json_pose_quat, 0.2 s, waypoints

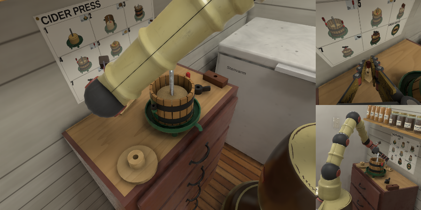R 760 48 112, 51 -66 -55, -79 -61 0, 13. Camera 405 435 493, 33 -65 -69, -92 -39 -7
{"arm": {"position": [0.760, 0.048, 0.112], "rotation": [0.208, 0.791, -0.389, 0.424], "gripper": 0.013}}

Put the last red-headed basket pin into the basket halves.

{"arm": {"position": [0.731, 0.057, 0.151], "rotation": [0.252, 0.752, -0.452, 0.408], "gripper": 0.000}}
